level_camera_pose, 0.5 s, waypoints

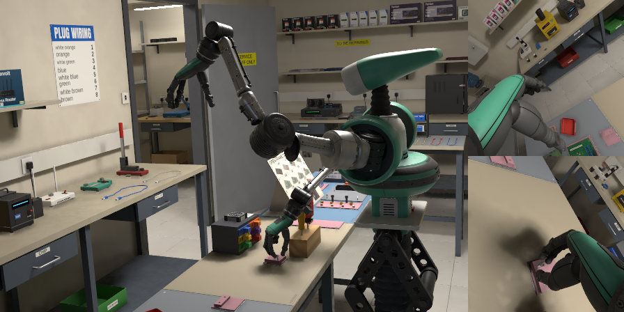R 121 722 1991, 0 100 0, -96 0 -27, 17, tips 15 31 124, 24 63 125, 6 63 125, -9 40 66, -21 39 59. L -126 138 1666, 0 100 0, 92 0 -40, 96, tips 15 12 123, 21 -106 124, 4 -106 125, -13 -107 122, -28 -104 102. Base. Camera 763, -1 18 98, 100 6 0
R530680748500600500404500473017t500500500i500500500m500500500r500500500l500500500 L468535666500600500592500460096t500500500i500500500m500500500r500500500l500500500 B500500500

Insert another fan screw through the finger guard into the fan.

R530683748500600500404500473017i500499500r500500499 L469535666
